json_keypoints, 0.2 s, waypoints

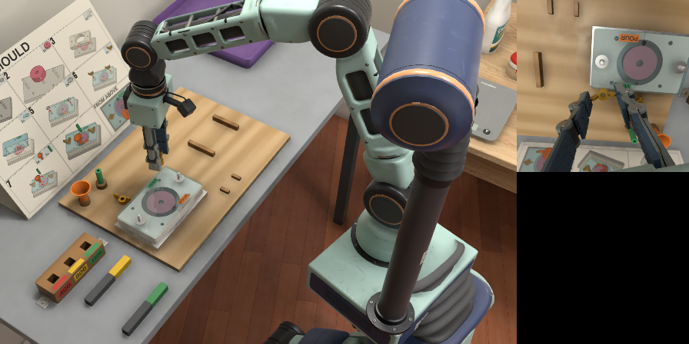R 466 230 112, 1 0 -100, -55 84 0, 38. Base. Camera -338 754 1124, 46 -47 -75, -71 -71 1
{"arm": {"points": [464.7, 229.0, 232.2, 481.9, 205.4, 112.2, 450.4, 253.7, 112.1]}, "base": [0.0, 0.0, 0.000]}

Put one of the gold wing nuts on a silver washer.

{"arm": {"points": [435.5, 218.2, 229.2, 446.4, 198.6, 109.2, 424.3, 237.8, 109.2]}}
